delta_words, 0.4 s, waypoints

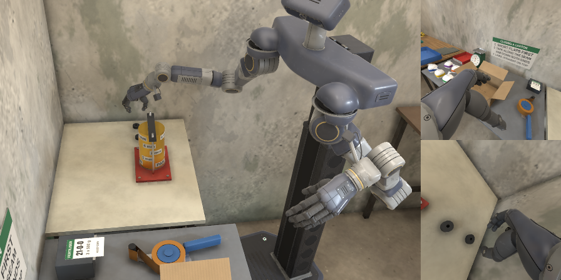R -261 1018 1597, -5 95 30, -99 0 -16, 45, tips 15 17 124, 24 77 125, 6 77 126, -10 40 66, -21 39 60. L 276 752 778, -65 71 27, 49 11 87, 96, tips 15 12 123, 21 -106 124, 4 -106 125, -13 -107 122, -28 -104 102. Base. Camera 1132, 4 59 81, 100 -7 0

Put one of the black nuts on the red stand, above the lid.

R left 6 down 81 away 13 tipaway 3 close 1t500501500m500500500r500500499l499500500 L right 0t500500500 B500500500
